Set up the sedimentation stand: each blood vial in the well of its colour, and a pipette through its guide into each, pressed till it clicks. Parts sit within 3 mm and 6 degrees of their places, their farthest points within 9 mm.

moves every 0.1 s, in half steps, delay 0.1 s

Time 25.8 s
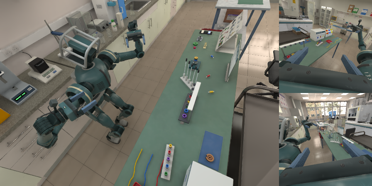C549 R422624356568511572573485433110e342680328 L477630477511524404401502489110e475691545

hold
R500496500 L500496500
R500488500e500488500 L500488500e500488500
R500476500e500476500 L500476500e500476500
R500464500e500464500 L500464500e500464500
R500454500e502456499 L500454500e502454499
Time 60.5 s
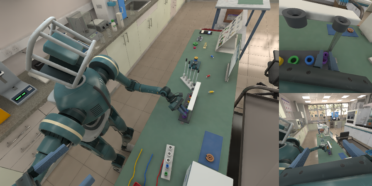C549 R453581271563511577578485439110e375636238 L557718380562558447436500424016e457700443

hold
hold
hold
L500500500502500500511
hold
hold
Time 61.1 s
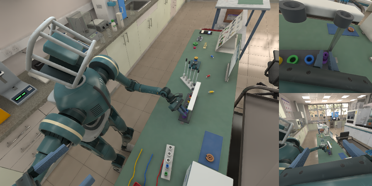C549 R453581271563511577578485439110e375636238 L557720380562558448436500424020e457701443

hold
L492494506
L480484516
L464472516498504500500
L446460505498508500500
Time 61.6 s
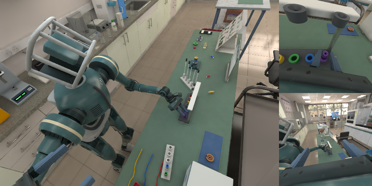C549 R453581271563511577578485439110e375636238 L555718382562559448436500424027e455701445

L438464473500516500500
L445482433500524500500e498506488
L453496405500528502500
L455498395500528500500
L453500397500528500500
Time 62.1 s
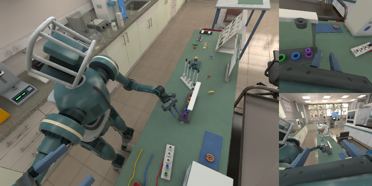C549 R453581271563511577578485439110e375636238 L541712370552558438424500435027e453701446

L451500399498530500500
L453498399498530500500
L453498399500528500500
L453500401500528500500e519500444
L451500401500530500500e519498442
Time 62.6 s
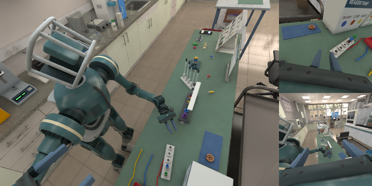C549 R453581271563511577578485439110e375636238 L528712342534558426409500458027e459702434

L451498401500530500500e521494440
L453498401500528500500
L457502406498526500500
L465506418498522500500
L477508438500514500500
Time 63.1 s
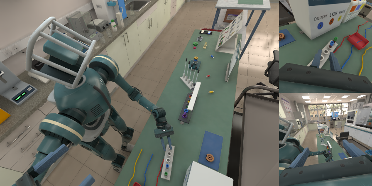C549 R453581271563511577578485439110e375636238 L516712315513558420401500484027e465700418

L488508462500506500500
L496506482500502500500
L500504494
L500500498
hold
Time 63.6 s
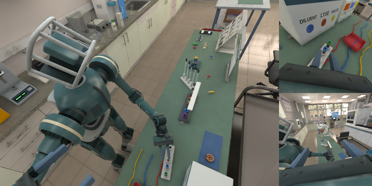C549 R453581271563511577578485439110e375636238 L512714306507558419400500490027e466698411

hold
hold
L504512484
L508524468
L506528460
L504526464
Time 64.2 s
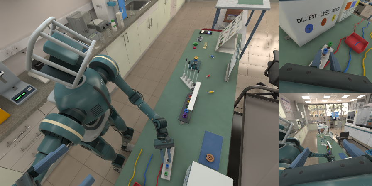C549 R453581271563511577578485439110e375636238 L513717301507558419400499490027e467697408

L502520474
L502510484
L502504492
hold
hold
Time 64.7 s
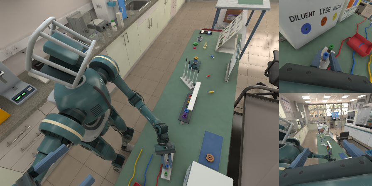C549 R453581271563511577578485439110e375636238 L514721296508558419400499490027e467696402

L500502500498500500484
hold
L500500502500500500500
hold
hold
L500500500500500500495
